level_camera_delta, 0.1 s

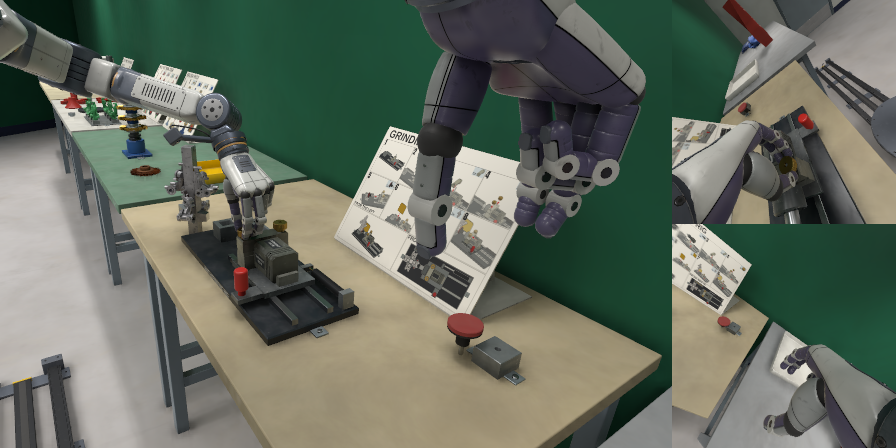R 95 99 252, 0 100 0, 87 0 49, 71, tips 15 4 124, 23 90 126, 6 90 125, -10 41 66, -22 39 59. L -161 346 799, 1 100 -1, -64 2 77, 19, tips 17 -30 124, 23 -65 125, 5 -63 125, -10 -43 56, -22 -42 51. Base. Camera 466, 1 38 92, 100 -4 0

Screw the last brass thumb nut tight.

R501500500500500500501t500500500i500500500m500500500r500500500l500500500 L501500499501501501502t500502500i500498500m500498500r500500500l501501501 B500500500
